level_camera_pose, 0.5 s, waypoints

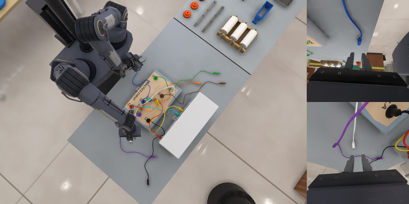R -127 1169 -21, 1 94 -34, 100 0 2, 22. L -76 1208 458, 51 70 50, -70 0 71, 22. Base. Camera 2131, -1 99 15, 100 1 0
R468792245501594466600500502022 L481802365551570550430500571022 B500500500

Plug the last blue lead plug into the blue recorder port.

R464803242497594466600500493022
